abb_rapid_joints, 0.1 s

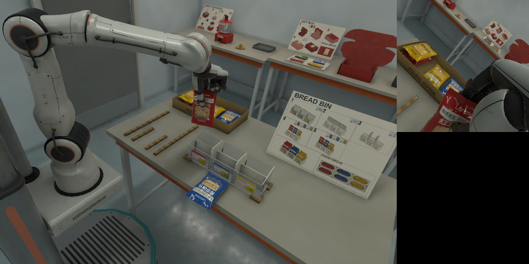R joints 45 -7 108 24 70 -94, 505 -235 258, 14 1 -99, 96 22 14, 16, tips 21 46 177, 34 84 179, 9 83 178, -14 57 92, -30 56 83. Torso joints 387. Base. Camera -212 -718 723, 67 46 -59, 61 -79 7
MoveAbsJ [45.4,-7.2,107.5,24.1,70.1,-94.1], vmax, fine, tool0;
g_MoveTo 16.2;
Set_thumb [21.3,46.2,177.5];
Set_index [34.0,84.2,178.8];
Set_middle [8.6,83.3,178.4];
Set_ring [-14.1,57.2,91.8];
Set_little [-29.9,55.9,83.1];
Set_torso [387.4];
Set_base [0.0,0.0,0.0];

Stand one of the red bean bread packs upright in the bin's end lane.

MoveAbsJ [50.9,-5.5,108.8,31.7,68.0,-95.2], vmax, fine, tool0;
g_MoveTo 0.7;
Set_thumb [21.4,51.3,176.2];
Set_index [33.7,81.9,178.2];
Set_middle [8.4,81.0,177.2];
Set_ring [-14.2,57.1,90.9];
Set_little [-29.8,56.0,82.8];
Set_base [0.0,-0.1,0.0];
